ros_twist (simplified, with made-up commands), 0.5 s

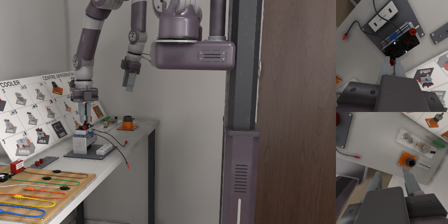R 322 -305 984, 24 -12 -96, 48 -85 22, 52. L 436 -77 878, 1 0 -100, 79 61 0, 12. Base. Camera -41 1166 1159, 12 -97 -19, -99 -12 1

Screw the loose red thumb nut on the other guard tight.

right_twist: {linear: {x: 0.000, y: 0.000, z: 0.000}, angular: {x: 0.00, y: 0.00, z: 0.00}}
right_gripper: {position: 0.052}
left_twist: {linear: {x: 0.000, y: 0.000, z: 0.000}, angular: {x: 0.01, y: 0.00, z: -1.56}}
left_gripper: {position: 0.007}
cmd_vel: {linear: {x: 0.000, y: 0.000}, angular: {z: 0.000}}
